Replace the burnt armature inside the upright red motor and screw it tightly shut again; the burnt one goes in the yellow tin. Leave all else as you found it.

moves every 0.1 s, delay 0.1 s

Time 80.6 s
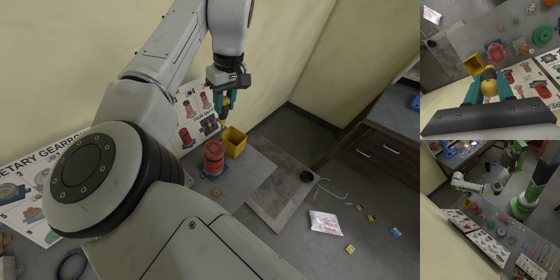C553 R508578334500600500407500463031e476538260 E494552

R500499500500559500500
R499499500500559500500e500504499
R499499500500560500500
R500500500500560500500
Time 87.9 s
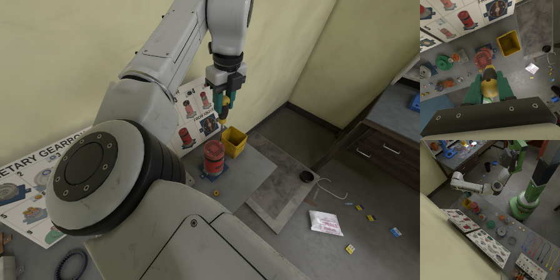C553 R508579334500600500585500553031e476539260 E494552

R500509499500496500500e499501499
R500505499500475500500e499499499
R500502500500453500500e499497499
R500502500500441500500
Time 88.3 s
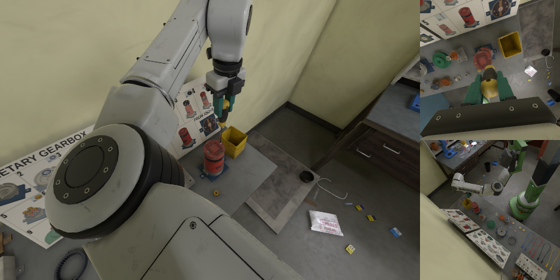C553 R508582334500600500570500571031e476539260 E494552

R500502500500438500500e500505499
R500502499500438500500
R500502499500438500500e501505501
R500502500500438500500
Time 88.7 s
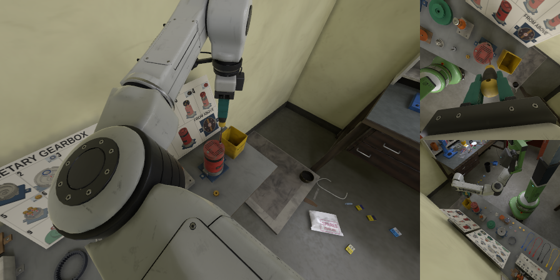C553 R507581334500600500489500599031e476540260 E494552

R500502500500438500500
R501502500500438500500e502507501
R501502500500438500500
R501501500500438500500
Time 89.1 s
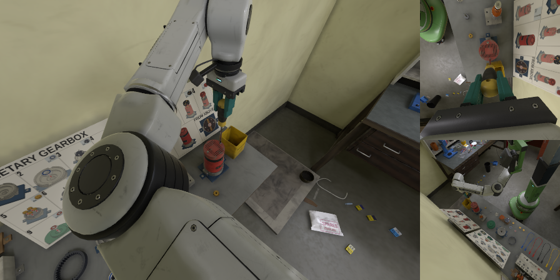C553 R508581334500600500415500553031e477543260 E494552

R501501500500438500500e502509500
R501501500500438500500
R501501500500438500500e502508500
R501501500501438499500
